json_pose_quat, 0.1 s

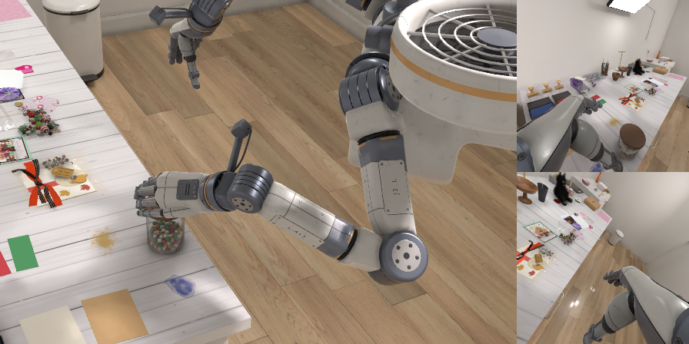R 466 -13 282, -1 0 -100, 69 -73 -1, 96, tips 15 -12 123, 21 106 124, 4 106 125, -13 107 122, -28 104 102. L 359 301 210, 32 -62 -72, -93 -34 -13, 96, tips 15 12 123, 21 -106 124, 4 -106 125, -13 -107 122, -28 -104 102. Camera -94 1390 1062, 22 -80 -56, -95 -30 5
{"right": {"position": [0.466, -0.013, 0.282], "rotation": [0.003, -0.930, -0.369, 0.003], "gripper": 0.096, "thumb": [0.015, -0.012, 0.123], "index": [0.021, 0.106, 0.124], "middle": [0.004, 0.106, 0.125], "ring": [-0.013, 0.107, 0.122], "little": [-0.028, 0.104, 0.102]}, "left": {"position": [0.359, 0.301, 0.210], "rotation": [0.164, 0.746, -0.550, 0.338], "gripper": 0.096, "thumb": [0.015, 0.012, 0.123], "index": [0.021, -0.106, 0.124], "middle": [0.004, -0.106, 0.125], "ring": [-0.013, -0.107, 0.122], "little": [-0.028, -0.104, 0.102]}}

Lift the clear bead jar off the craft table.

{"right": {"position": [0.456, -0.019, 0.267], "rotation": [-0.001, -0.954, -0.299, 0.004]}, "left": {"position": [0.358, 0.295, 0.194], "rotation": [0.186, 0.741, -0.508, 0.397]}}
